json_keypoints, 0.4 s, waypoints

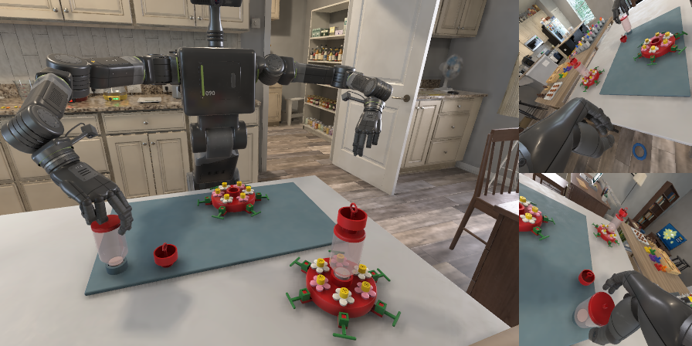R 599 -345 133, 0 0 -100, 56 83 0, 72, tips 15 3 125, 23 90 125, 6 90 125, -10 40 66, -22 39 60. L 412 412 164, 0 -1 -100, -70 71 -1, 5, tips 16 -36 124, 23 -57 126, 6 -57 125, -10 -40 66, -22 -39 59. Base. Camera 1160 -195 462, -87 29 -39, 31 95 2
{"right": {"points": [598.9, -344.7, 252.7, 573.0, -382.8, 132.7, 624.2, -306.6, 132.6], "thumb": [15.1, 3.0, 124.7], "index": [23.3, 89.7, 125.4], "middle": [6.0, 89.9, 125.3], "ring": [-9.7, 40.4, 66.1], "little": [-21.5, 39.4, 59.9]}, "left": {"points": [412.0, 412.4, 283.8, 403.3, 420.6, 163.7, 421.2, 402.4, 163.9], "thumb": [15.5, -36.3, 124.2], "index": [23.5, -56.6, 125.6], "middle": [6.0, -56.8, 125.2], "ring": [-10.3, -40.2, 65.6], "little": [-21.6, -39.0, 59.4]}, "base": [0.0, 0.0, 0.000]}

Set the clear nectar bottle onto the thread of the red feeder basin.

{"right": {"points": [598.8, -344.8, 253.0, 574.3, -380.9, 133.0, 622.8, -308.7, 132.9], "thumb": [15.1, 5.5, 124.7], "index": [23.3, 85.7, 125.4], "middle": [6.0, 85.9, 125.3], "ring": [-9.7, 40.4, 65.9], "little": [-21.1, 39.4, 59.4]}, "left": {"points": [411.9, 412.6, 283.7, 404.4, 419.7, 163.6, 419.9, 403.8, 163.7], "thumb": [15.1, -38.7, 123.5], "index": [23.0, -54.3, 124.7], "middle": [6.0, -55.6, 124.5], "ring": [-10.3, -40.2, 65.0], "little": [-21.1, -38.8, 58.6]}, "base": [-0.1, -0.1, 0.000]}
